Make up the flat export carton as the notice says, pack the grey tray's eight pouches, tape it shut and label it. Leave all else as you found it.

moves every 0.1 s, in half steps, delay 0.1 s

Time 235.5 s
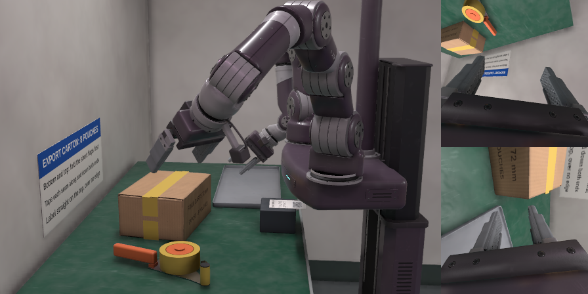C514 R517625695426567507433426506045e558517696 L482566494454571553424500435094e543505519

B448533495
B444536495
B442537495
B442537496
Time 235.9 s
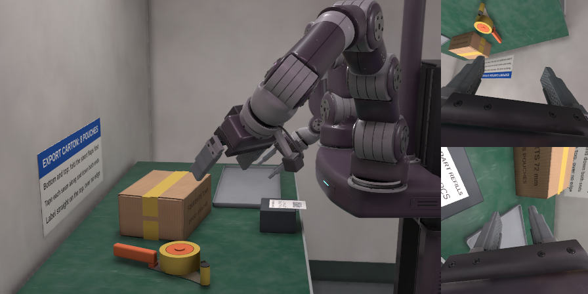C514 R541625682426567508433426507045e580517684 L503566482455571554423500436094e563506506

B444535496
R501500502 B448533496
B453529496
B460525496
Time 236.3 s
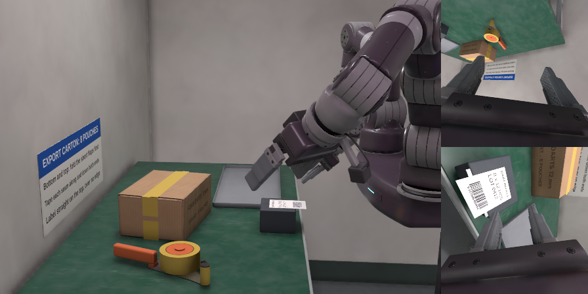C514 R563624669426567509434426508045e604517669 L523566470455571555422500437094e585506492

B469520497
B479514498
B489507499
hold
